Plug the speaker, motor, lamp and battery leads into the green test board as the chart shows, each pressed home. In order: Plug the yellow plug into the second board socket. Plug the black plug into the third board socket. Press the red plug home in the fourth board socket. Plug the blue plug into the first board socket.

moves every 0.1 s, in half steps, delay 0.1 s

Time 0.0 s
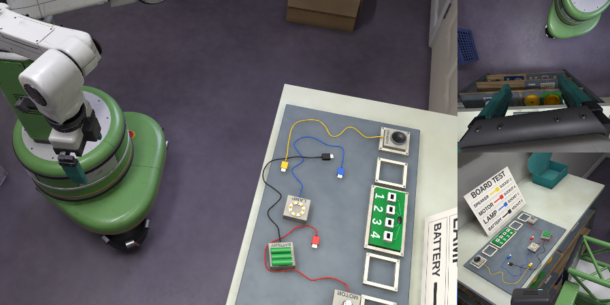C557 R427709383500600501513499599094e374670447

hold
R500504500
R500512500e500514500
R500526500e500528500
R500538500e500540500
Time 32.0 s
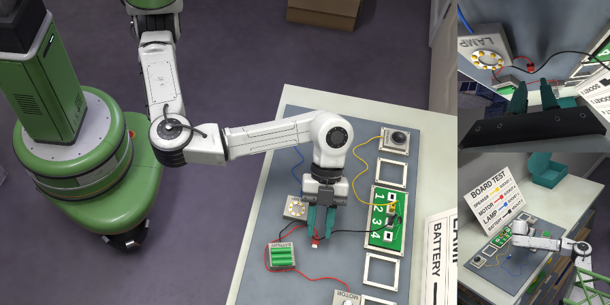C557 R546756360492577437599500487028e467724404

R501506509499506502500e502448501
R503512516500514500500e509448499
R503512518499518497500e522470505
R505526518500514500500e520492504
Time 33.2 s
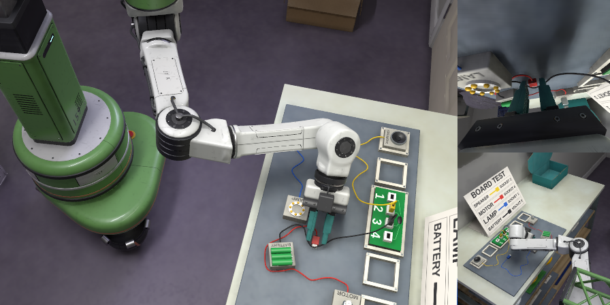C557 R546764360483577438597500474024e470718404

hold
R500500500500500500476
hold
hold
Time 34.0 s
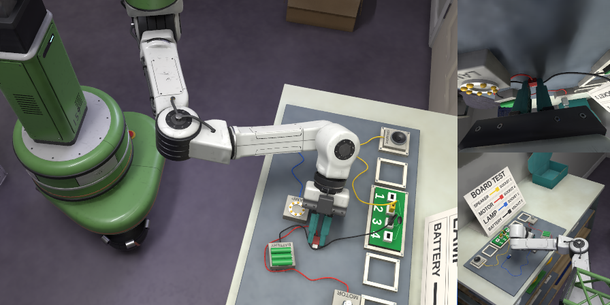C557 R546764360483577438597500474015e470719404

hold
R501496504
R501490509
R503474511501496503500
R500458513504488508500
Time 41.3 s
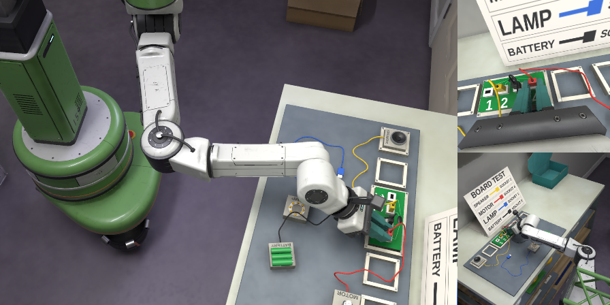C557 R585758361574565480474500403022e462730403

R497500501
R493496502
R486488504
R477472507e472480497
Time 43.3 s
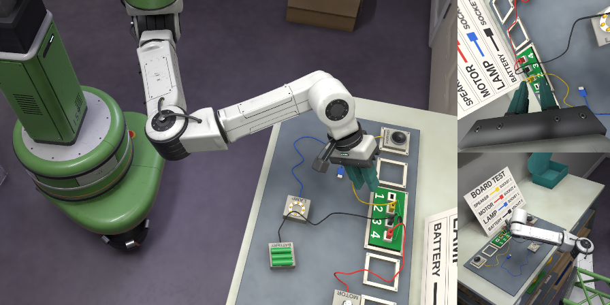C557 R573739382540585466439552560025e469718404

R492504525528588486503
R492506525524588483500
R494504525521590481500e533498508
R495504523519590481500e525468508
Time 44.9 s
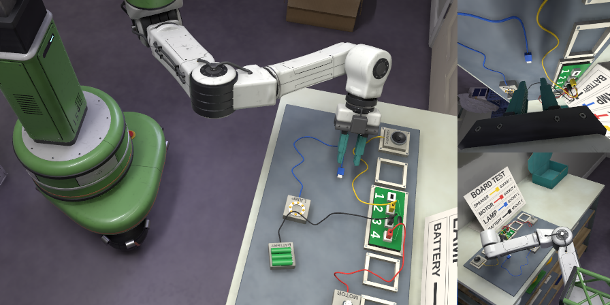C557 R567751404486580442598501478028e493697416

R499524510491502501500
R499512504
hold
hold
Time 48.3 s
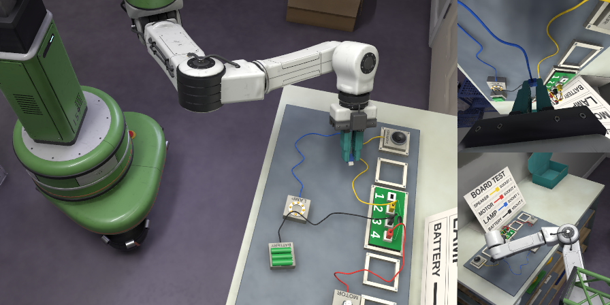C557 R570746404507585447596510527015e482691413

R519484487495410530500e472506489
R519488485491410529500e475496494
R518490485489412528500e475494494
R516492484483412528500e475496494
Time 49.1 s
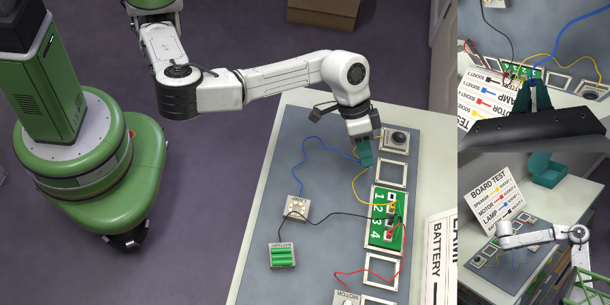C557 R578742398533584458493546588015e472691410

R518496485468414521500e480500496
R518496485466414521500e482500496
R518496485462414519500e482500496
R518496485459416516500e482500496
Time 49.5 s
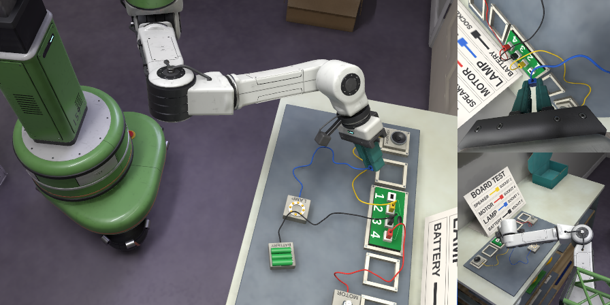C557 R582741394545582464438558553015e468691409

R517496487457418516500e484520491
R517496487453418514500e485532487
R518498485451420514500
R516496484448422511500
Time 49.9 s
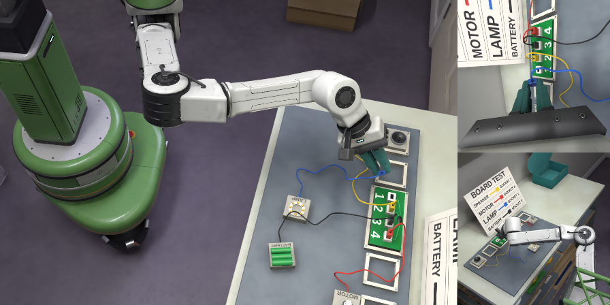C557 R585740391556577470418556490015e466695407

R517498487446422510500
R517502487444424509500
R516506484441426508500e492498499
R516512484439428506500e492500499
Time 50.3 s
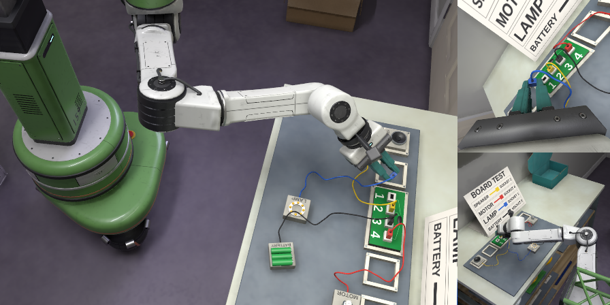C557 R589741388566571475438534429015e464696407

R514518488442434504500e494504498
R511534491457454503500
R506544496477474501500
R503538499492490499500
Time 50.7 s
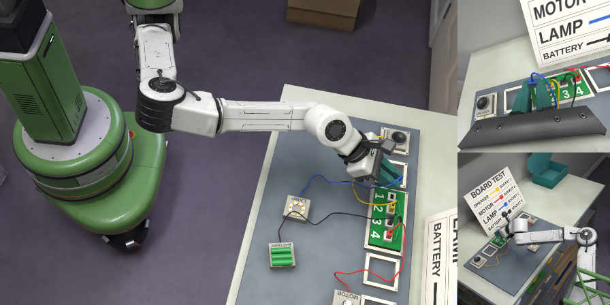C557 R592746386573565479471502404015e463699406

R500524500
R500510500
hold
hold
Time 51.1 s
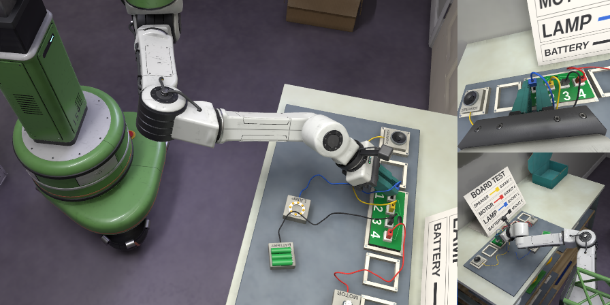C557 R592751386574564480474500404015e463702405

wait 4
R498506499
R498512499
R500516500499498502500
R500516500
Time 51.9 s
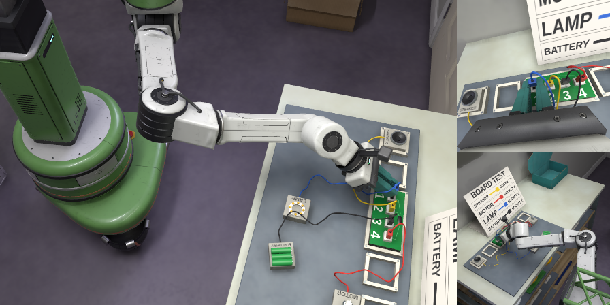C557 R592753386574564480474500403015e463703405

R500516500
R498516499
R499516502
R499516502
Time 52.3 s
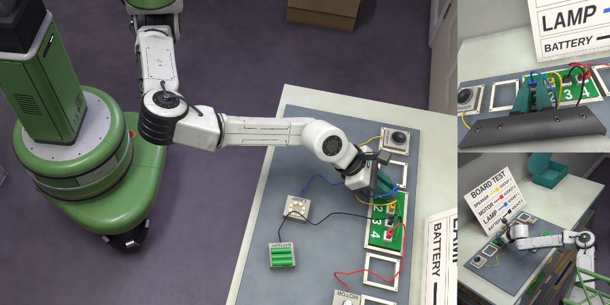C557 R592756386574565480475500403015e463705405

R500518500
R498522499
hold
hold
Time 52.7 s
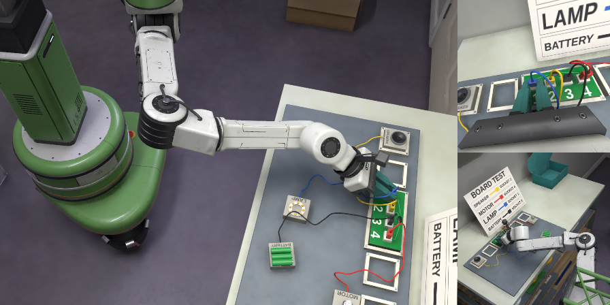C557 R592757386575563480475500403015e463708404

R499508502
R499500502
R499498502
R499496502
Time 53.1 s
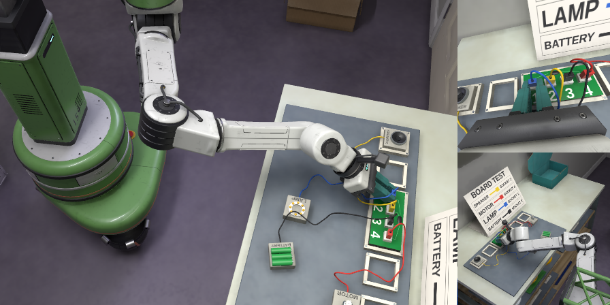C557 R592758386574564480474500403015e464707404

hold
hold
hold
hold
R500498500501500498510
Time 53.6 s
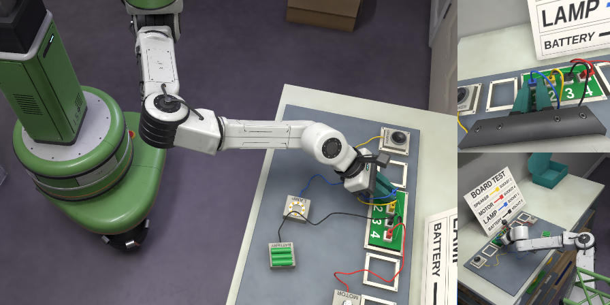C557 R592758386574565480474500403015e464707405

R500500500
hold
hold
hold
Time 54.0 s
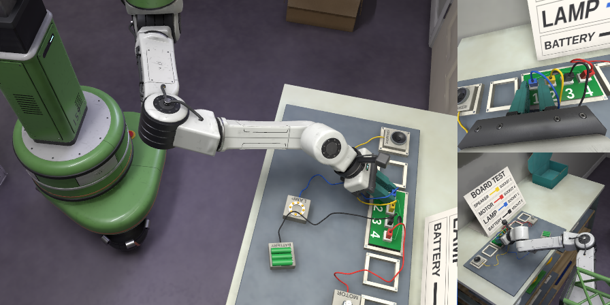C557 R592758386574564480474500403025e463707404

hold
R497498501
R493494502
R486486504
R475472507
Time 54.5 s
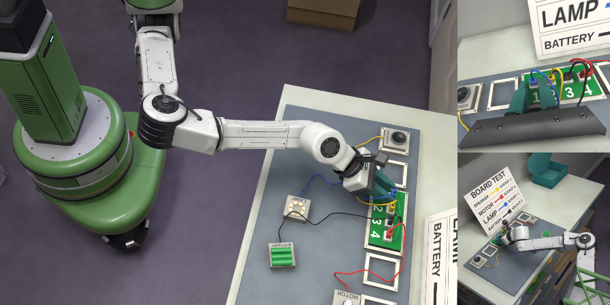C557 R591757386574564480474500403025e462706404

R463458509499500502514
R459438510
R461424511502498501530
R463416511e456452513
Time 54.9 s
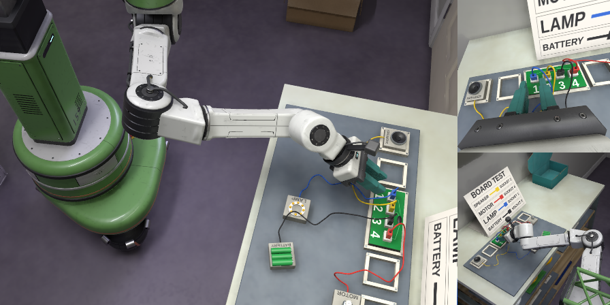C557 R583745388574565481475500403030e454696406

R467416510500500500530e460476508
R477436507e473484506
R486458504
R494482500
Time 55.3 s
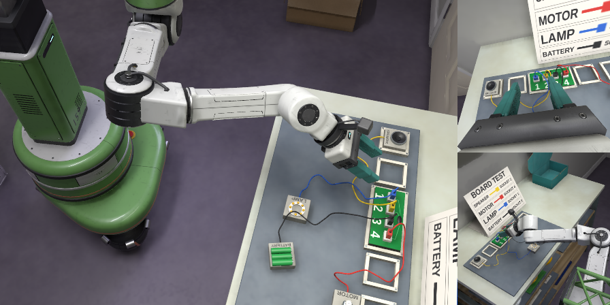C557 R577731390574565481475500403060e448691408

R498494499
hold
hold
hold
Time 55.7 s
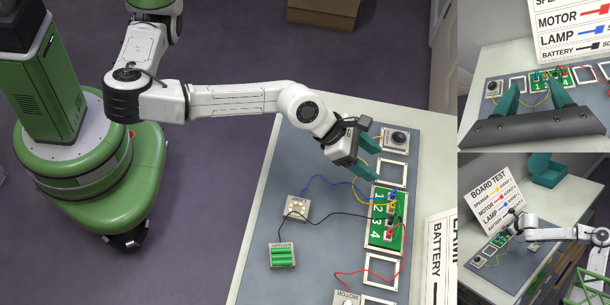C557 R577730390574565481475500403060e448690408

hold
hold
hold
hold
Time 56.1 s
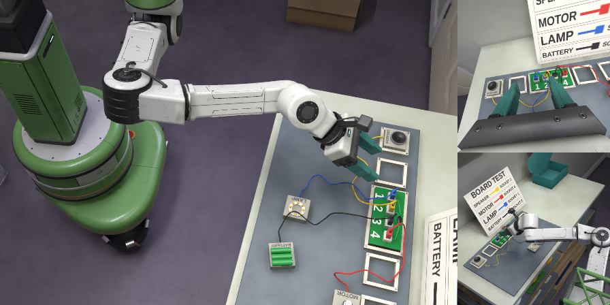C557 R577730390574565481475500403060e448690408

done
